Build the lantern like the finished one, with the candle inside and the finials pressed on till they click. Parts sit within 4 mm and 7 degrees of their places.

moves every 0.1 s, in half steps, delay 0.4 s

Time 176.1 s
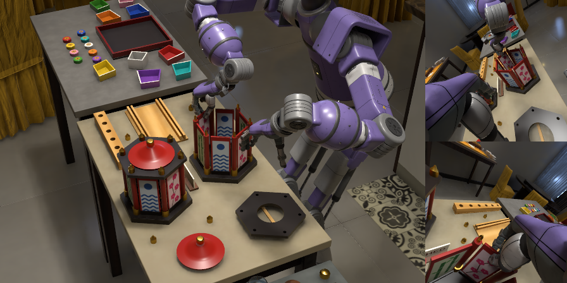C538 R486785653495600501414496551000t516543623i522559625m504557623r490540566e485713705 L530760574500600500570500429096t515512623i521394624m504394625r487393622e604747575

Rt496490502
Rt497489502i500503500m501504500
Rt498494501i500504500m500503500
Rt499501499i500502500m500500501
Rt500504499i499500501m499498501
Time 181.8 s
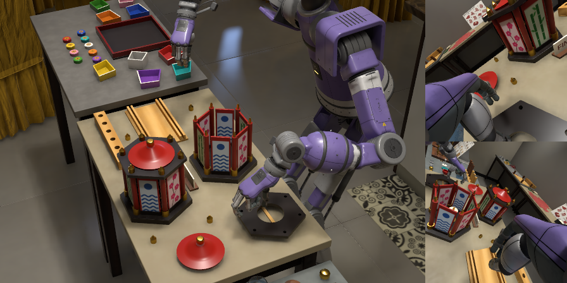C538 R470762701499600500472500404009t513537624i521562626m504559626r490540566e502711794 L521808573500600500591500541065t515493624i524413626m507413625r490460566e615776595

R494496516501482501500
hold
hold
R500500500500500500500
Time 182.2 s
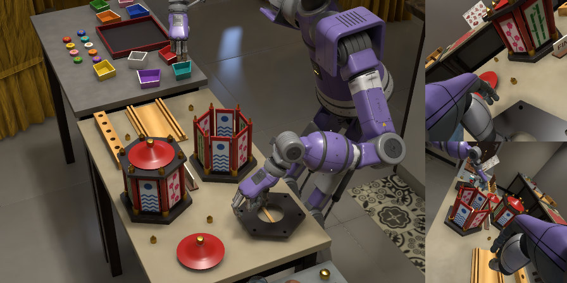C538 R468760708500600499502499400009t513537624i521562626m504559626r490540566e504714795 L521808573500600500591500541065t515493624i524413626m507413625r490460566e615776595

hold
hold
L503512500
L504524498
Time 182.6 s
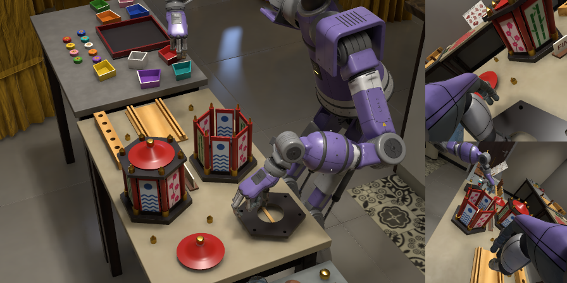C538 R467760710500600500507500400009t513537624i521562626m504559626r490540566e503714795 L521808573500600500591500541065t515493624i524413626m507413625r490460566e615776595

L504538498
L503544500
L501540501
L499530501
L500516500
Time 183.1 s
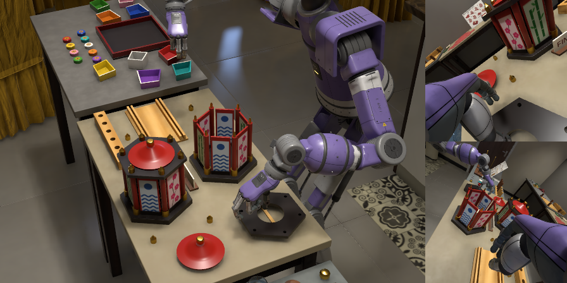C538 R467760710500600500507500400009t513537624i521562626m504559626r490540566e503714795 L521812572500600500591500541065t515493624i524413626m507413625r490460566e616777597

hold
L500500500
hold
Lt501492500i497506500m497507500
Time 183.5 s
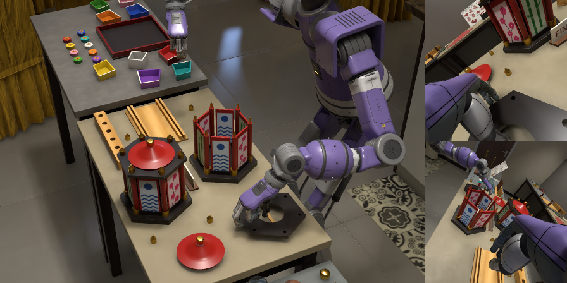C538 R467760710500600500507500400009t513537624i521562626m504559626r490540566e503714795 L521819573500600500591500541065t515493624i524413626m507414625r490460566e616779599

Lt502485500i498510500m497509500
Li498510500m498508500
Li500509500m499508500
Lt501494500i500509500m500508500
Lt501490499i500510499m500508499
Lt501485498m500509499
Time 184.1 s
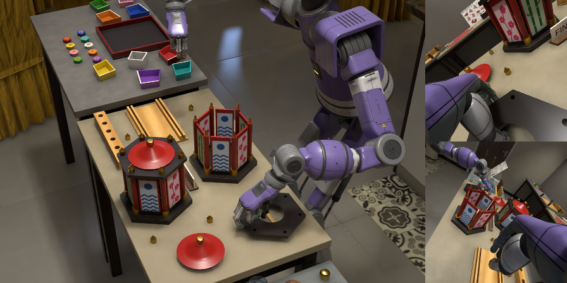C538 R467760710500600500507500400009t513537624i521562626m504559626r490540566e503714795 L521819573500600500591500541048t516483625i521420626m504420626r490460566e616779599

Lt501482498
Lt501480498m500507499
Lt501478497
hold
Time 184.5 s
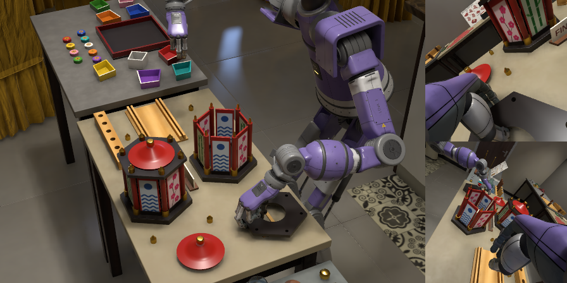C538 R467760710500600500507500400009t513537624i521562626m504559626r490540566e503714795 L521819573500600500591500541044t517483625i521424626m504424626r490460566e616779599

hold
L500484500
L500468500
L499456499
L500460500
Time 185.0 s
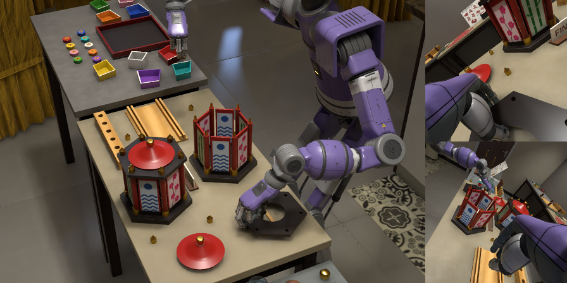C538 R467760710500600500507500400009t513537624i521562626m504559626r490540566e503714795 L522819573500600500591500541043t517481626i521423626m503424627r490460566e616779599

L500474500
L500490500
hold
hold
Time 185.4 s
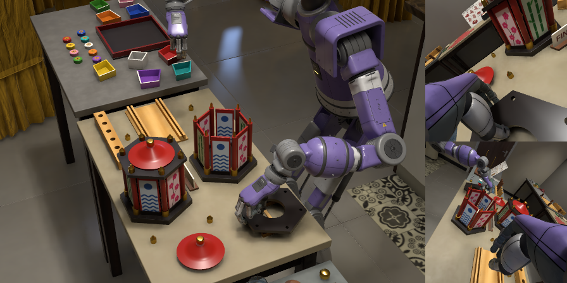C538 R467760710500600500507500400009t513537624i521562626m504559626r490540566e503714795 L521812573500600500591500541043t518481626i521423626m503424627r490460566e616777597

L500482508
L502462521
L503436535
L504420547
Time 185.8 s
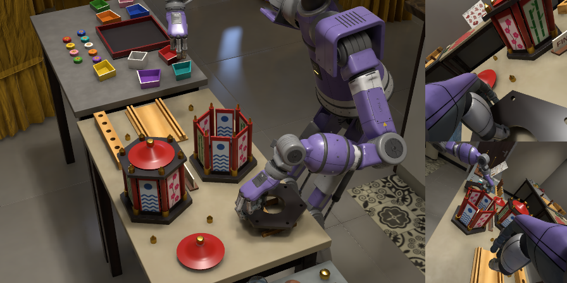C538 R467760710500600500507500400009t513537624i521562626m504559626r490540566e503714795 L521810573500600500591500541043t518481626i521423626m503424627r490460566e616777596

L503410554500502497500
L503410556
L496414561
L486420566
